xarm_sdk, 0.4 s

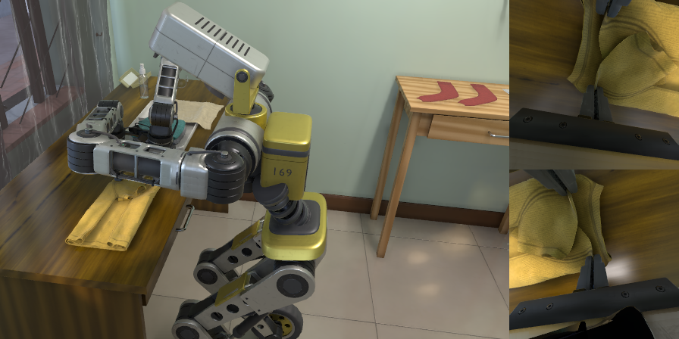R 313 -78 774, 13 0 -99, 1 -100 0, 2. L 428 -66 772, -1 0 -100, -1 100 0, 3. Base. Camera -110 984 1484, 10 -85 -51, -99 -15 5
right.set_servo_cartesian([312.6, -78.5, 773.8, 179.8, -7.6, 0.6])
right.set_gripper_position(18)
left.set_servo_cartesian([427.6, -66.3, 771.8, -180.0, -0.4, -179.3])
left.set_gripper_position(25)
base.move(0.0, 0.0, 0.0)

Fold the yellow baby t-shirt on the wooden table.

right.set_servo_cartesian([313.6, -111.6, 775.2, 179.7, -7.6, 0.6])
right.set_gripper_position(0)
left.set_servo_cartesian([428.7, -100.2, 773.0, -179.9, -0.3, -179.3])
left.set_gripper_position(13)
base.move(-0.2, 0.0, 0.0)
